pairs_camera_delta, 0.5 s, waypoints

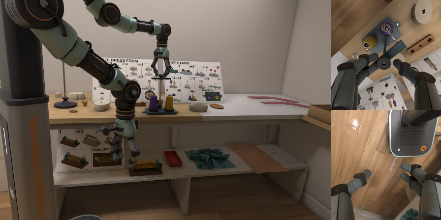R -134 164 812, -6 96 27, -68 -24 69, 59, tips 0 -39 145, 12 38 146, -12 38 146. L -27 -200 1374, -5 96 27, -89 -17 43, 29, tips 0 23 145, 12 -22 147, -12 -22 147. Base. Camera 1151, 6 -96 -27

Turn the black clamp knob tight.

R: position x=+0 y=+0 z=+0 rotation rx=+0.0 ry=+0.0 rz=-0.1 grip=+1 thumb thumb_x=+0 thumb_y=+0 thumb_z=+0 index index_x=+0 index_y=+0 index_z=+0 middle middle_x=+0 middle_y=+0 middle_z=+0 | L: position x=+1 y=+1 z=-2 rotation rx=+3.5 ry=-60.9 rz=-16.8 grip=-1 thumb thumb_x=+0 thumb_y=+0 thumb_z=+0 index index_x=+0 index_y=+0 index_z=+0 middle middle_x=+0 middle_y=+1 middle_z=+0 | base forward=+0 left=+0 turn_left=+0.0
